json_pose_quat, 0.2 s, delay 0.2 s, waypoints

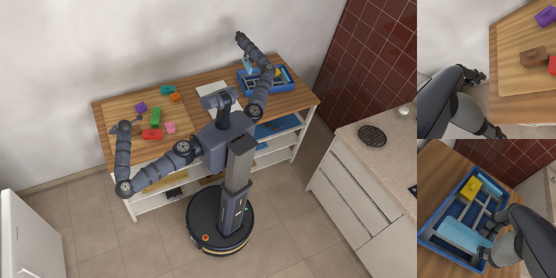R 535 -608 240, 4 11 -99, -38 -92 -12, 14, tips 14 32 124, 23 61 125, 5 61 125, -10 43 56, -22 42 51. L 418 414 242, 0 0 -100, -99 -15 0, 96, tips 15 12 123, 21 -106 124, 4 -106 125, -13 -107 122, -28 -104 102. Base. Camera -690 633 1572, 49 -36 -79, -58 -81 1
{"right": {"position": [0.535, -0.608, 0.240], "rotation": [0.058, -0.979, 0.196, -0.011], "gripper": 0.014, "thumb": [0.014, 0.032, 0.124], "index": [0.023, 0.061, 0.125], "middle": [0.005, 0.061, 0.125], "ring": [-0.010, 0.043, 0.056], "little": [-0.022, 0.042, 0.051]}, "left": {"position": [0.418, 0.414, 0.242], "rotation": [0.002, -0.758, 0.652, 0.000], "gripper": 0.096, "thumb": [0.015, 0.012, 0.123], "index": [0.021, -0.106, 0.124], "middle": [0.004, -0.106, 0.125], "ring": [-0.013, -0.107, 0.122], "little": [-0.028, -0.104, 0.102]}, "base": [0.000, 0.000, 0.000]}

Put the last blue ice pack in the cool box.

{"right": {"position": [0.535, -0.608, 0.174], "rotation": [0.058, -0.979, 0.193, -0.013], "gripper": 0.000, "thumb": [0.017, 0.060, 0.113], "index": [0.021, 0.045, 0.119], "middle": [0.005, 0.047, 0.118], "little": [-0.021, 0.042, 0.051]}, "left": {"position": [0.419, 0.413, 0.241]}, "base": [0.000, 0.000, -0.001]}
